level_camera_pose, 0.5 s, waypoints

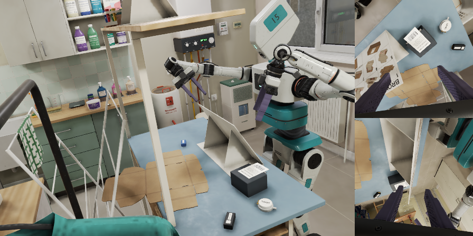R 60 431 1414, 53 67 -52, 85 -45 27, 50. L 277 433 1071, -38 92 7, -19 0 -98, 110. Base. Camera 773, -5 36 93, 99 15 0
R515608603553567448585455527050 L569608518462592507481500402110 B500500500

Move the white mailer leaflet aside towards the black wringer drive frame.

R528628587556567451583451529050
